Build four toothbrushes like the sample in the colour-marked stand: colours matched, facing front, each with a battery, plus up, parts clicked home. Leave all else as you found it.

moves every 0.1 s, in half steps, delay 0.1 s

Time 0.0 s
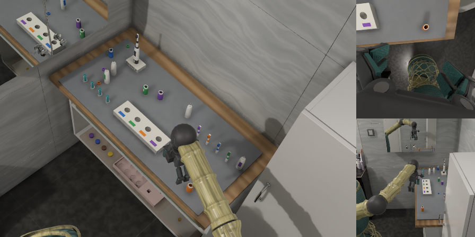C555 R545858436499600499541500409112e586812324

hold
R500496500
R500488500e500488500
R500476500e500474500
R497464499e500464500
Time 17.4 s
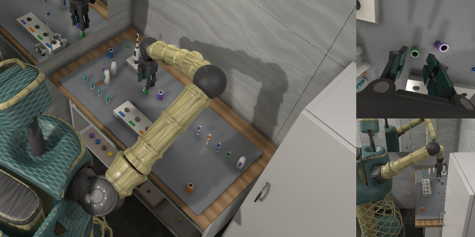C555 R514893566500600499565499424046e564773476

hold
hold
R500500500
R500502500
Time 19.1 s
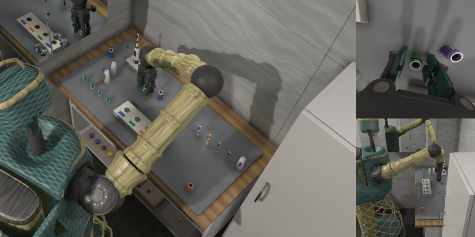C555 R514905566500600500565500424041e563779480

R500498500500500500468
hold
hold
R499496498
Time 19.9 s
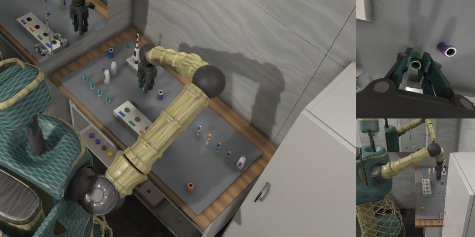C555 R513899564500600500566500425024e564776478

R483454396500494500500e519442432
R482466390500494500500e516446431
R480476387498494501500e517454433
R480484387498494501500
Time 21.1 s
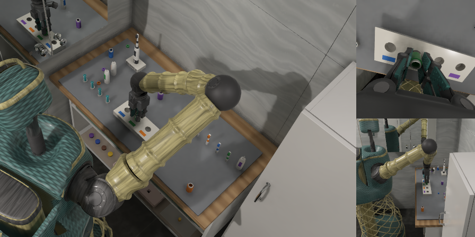C555 R506896521499600500572500430024e571761455

R501504502
R501506502
R501508502
R500510500
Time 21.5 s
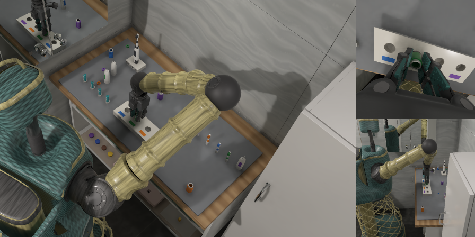C555 R507897521500600500572500430024e572761456

R500514500
R500518500
R498522501e490504516
R498522501e490502516
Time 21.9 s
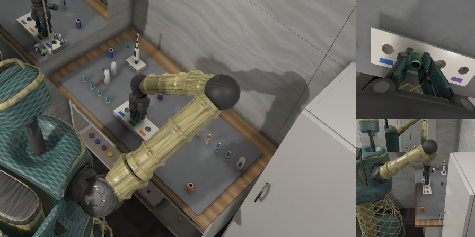C555 R507901521499600500572500430024e571763458

Re496504509
hold
R500502500
hold
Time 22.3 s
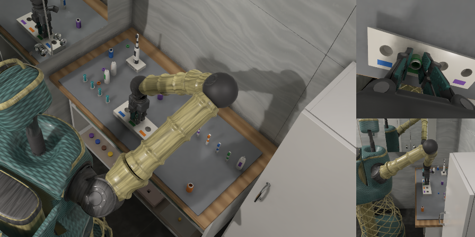C555 R507903521500600500572500430024e570763459

R500502500500500500522
hold
hold
hold
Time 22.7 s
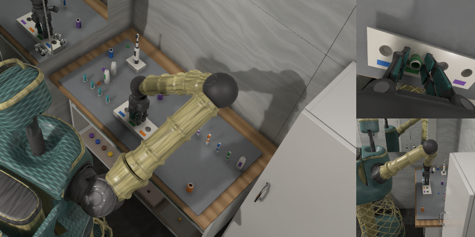C555 R507903521499600500572500430046e570763460

R499494498
R499476498
R501458502500504500500
R510446515500534500500
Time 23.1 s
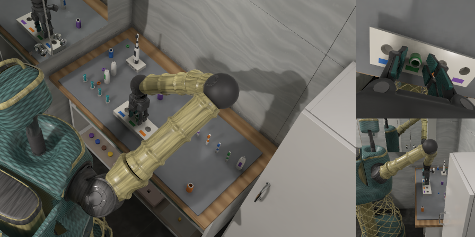C555 R507900521499600500571501430046e571762458

R517446529500566500500
R524460542500584500500e470462495
R528478546500590500500e464468509
R531488547500592500500e463474516
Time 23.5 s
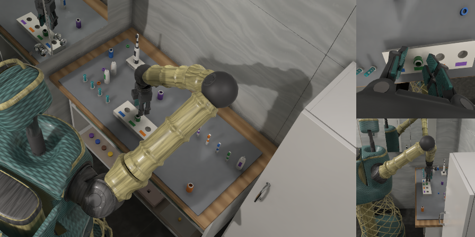C555 R512889529500600500520500402046e566754455

R530494545500592500500e461476520
R529494544500592500500e456476523
R526496543500592500500e454476524
R526498543500592500500e453478526
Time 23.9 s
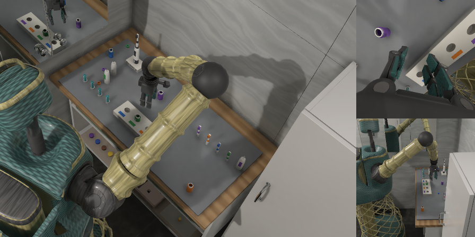C555 R518888538500600500459500409046e559750458

R526498543500592500500e449482528
R527500544502592499500e448484531
R527502544502592499500e448488534
R530504545500592500500e447492536
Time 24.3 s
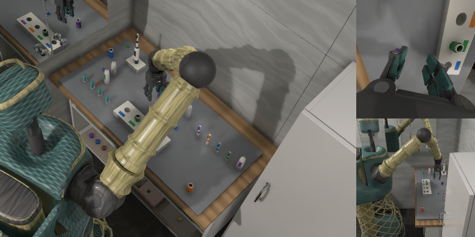C555 R524888547500600500410500457046e549746464

R530508545500590500500e455500539
R527516544502584499500e483518533
R525524539502574499500e515534526
R518532522500552500500e527538518
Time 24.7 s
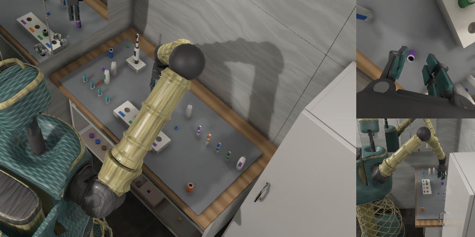C555 R530891557500600500402500521046e541747472

R507530510500530500500e524530512
R499518503502512499500e514516506
hold
hold
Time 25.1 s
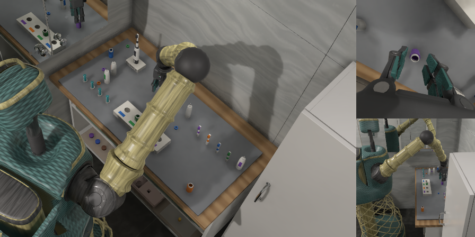C555 R532896560500600500409500540046e546753475

hold
R501512502
R501524502500502500500
R503532501
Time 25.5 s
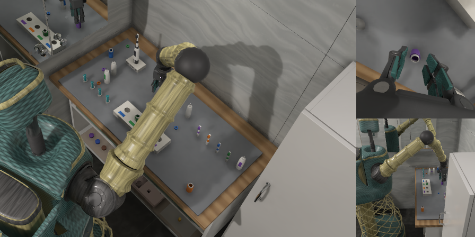C555 R532898560500600500409500540046e546754476

R503534501
R500528500500500500500
R500518500
hold
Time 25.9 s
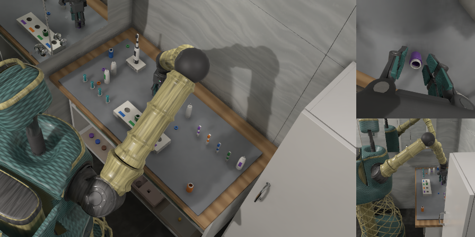C555 R532905560500600500409500541046e547758479

hold
hold
R498500501
hold
R498500501
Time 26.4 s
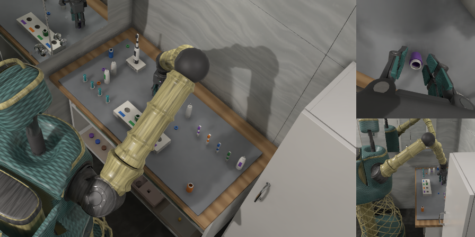C555 R532905560500600500409500541046e547759479

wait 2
R498500501500500500460
R498500501500500500460
R500500500500500500460
R500500500500500500470
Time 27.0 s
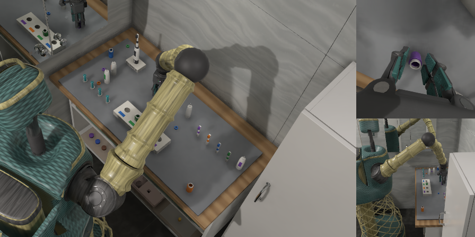C555 R532905560500600500409500541030e546759480

R499496498
R500478496500492500500
R500460487500476500500
R500454460500450500500e530474449
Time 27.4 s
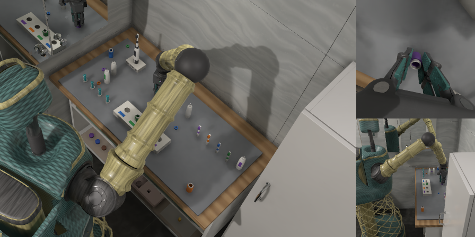C555 R532903560500600500408500539024e547758478

R498458436500426500500e547476433
R498466427500412500500e561486426
R500476426497408499500
R500484430497408499500
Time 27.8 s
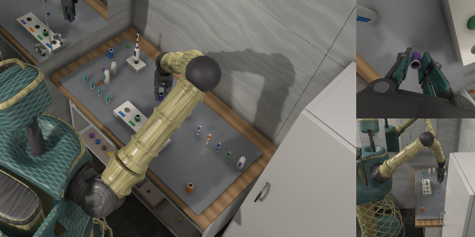C555 R532894548500600501401500489024e556753464

R499486433498408501500
R499486433500410500500e558514434
R499488433499410498500e550512436
R498488434499408498500e550518436
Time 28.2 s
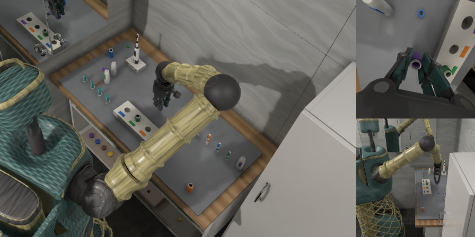C555 R532891533500600501431501428024e570755449

R498490434497408499500e550522436
R499492433497408499500e548524435
R500494430497408499500e547526433
R498494427498408501500e545526430
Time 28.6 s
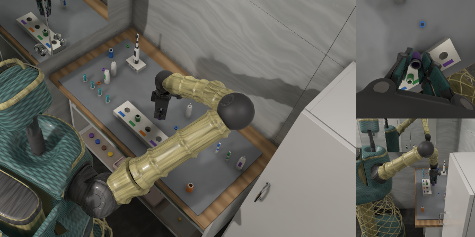C555 R532889518500600501494501400024e581759435

R499498424500410500500
R498514427499418498500
R498530438497430499500
R498538465497456499500
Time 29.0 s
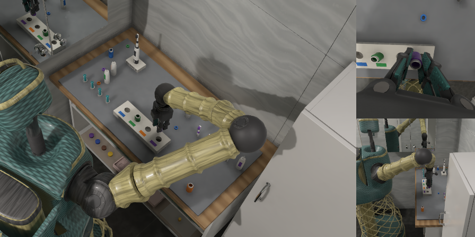C555 R532889502500600501557501418024e590765419

R499536489
R500520500
R498506501
hold
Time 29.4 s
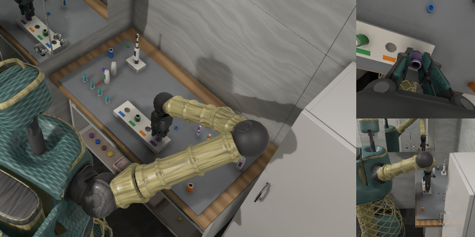C555 R532896497500600500572500431024e593769420

hold
R503502501
R503506501500498500500
R502508499
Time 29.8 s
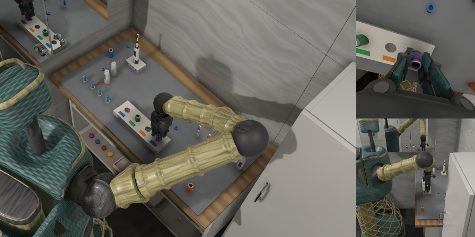C555 R532896497500600500572500431024e593770420

R500510500
R498514501
R498518501
R500522500
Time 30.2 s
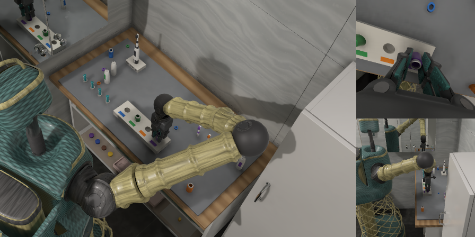C555 R532899497500600500573500431024e593770421

R500520500
R498512501
hold
hold
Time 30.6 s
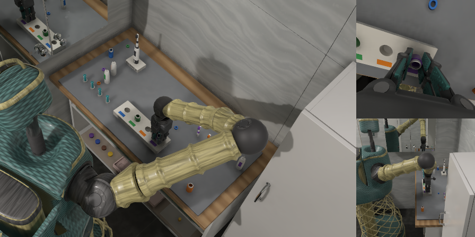C555 R532902497500600500573500431024e593772423

R499502498501500502522
hold
R500502500500500500500
R498498501
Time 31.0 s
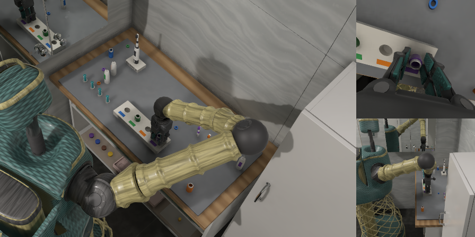C555 R532903497500600500573500431045e594772423

R498486501
R500464500
R504440494500520500500
R511418481500552500500
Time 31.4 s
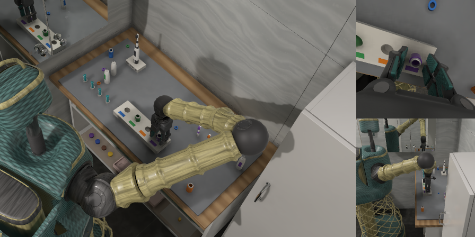C555 R532899497500600500573500431046e593771421

R522420464500578500500
R535442446500590500500
R541470436500594500500
R545488434498596501500
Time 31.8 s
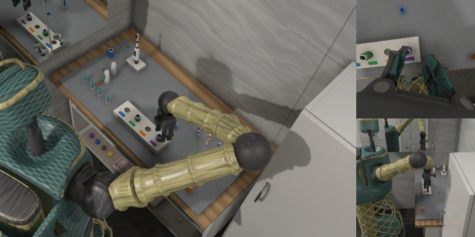C555 R537884489500600501529500404046e592764402

R543500435498596501500
R541508436500596500500e496506414
R540512434500596500500e494506418
R540514437498594501500
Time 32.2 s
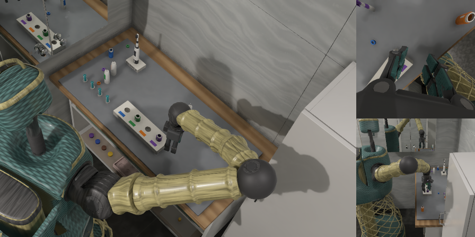C555 R546883475500600501458501409046e593766381

R533512450498578501500
R520510469497548499500
R510506484497524499500
R505504488499518498500
